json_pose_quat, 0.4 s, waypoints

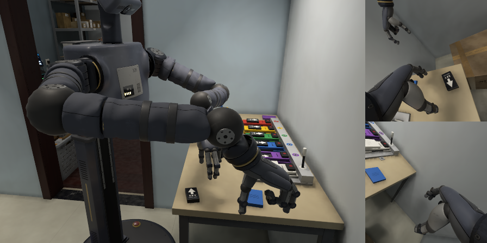R 671 -261 982, 0 -1 -100, 82 57 0, 79, tips 15 0 125, 24 93 126, 6 94 126, -10 40 66, -21 39 60. L 452 -52 913, 0 1 -100, -69 72 0, 85, tips 15 4 124, 23 -97 125, 6 -97 126, -10 -40 66, -21 -39 59. Base. Camera 730 -745 1346, -44 83 -34, 89 46 -1
{"right": {"position": [0.671, -0.261, 0.982], "rotation": [0.002, 0.462, 0.887, -0.003], "gripper": 0.079, "thumb": [0.015, 0.000, 0.125], "index": [0.024, 0.093, 0.126], "middle": [0.006, 0.094, 0.126], "ring": [-0.010, 0.040, 0.066], "little": [-0.021, 0.039, 0.060]}, "left": {"position": [0.452, -0.052, 0.913], "rotation": [0.003, -0.372, 0.928, 0.003], "gripper": 0.085, "thumb": [0.015, 0.004, 0.124], "index": [0.023, -0.097, 0.125], "middle": [0.006, -0.097, 0.126], "ring": [-0.010, -0.040, 0.066], "little": [-0.021, -0.039, 0.059]}, "base": [0.000, 0.000, 0.000]}

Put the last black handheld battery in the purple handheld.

{"right": {"gripper": 0.080}, "left": {"position": [0.424, -0.100, 0.899], "rotation": [0.001, -0.295, 0.956, 0.001]}}
